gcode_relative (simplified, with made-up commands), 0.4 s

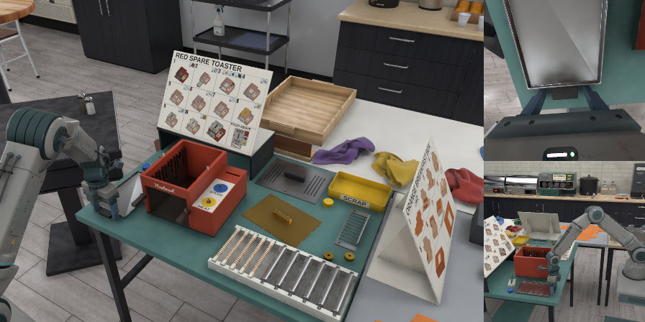R 548 238 14, 0 0 -100, 7 -100 0, 75. Base. Camera -23 -671 913, 68 45 -58, 55 -84 0

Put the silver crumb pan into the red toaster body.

G91 G1 X0.0 Y-0.1 Z-0.3 A0.0 B0.0 C0.0 S39.0
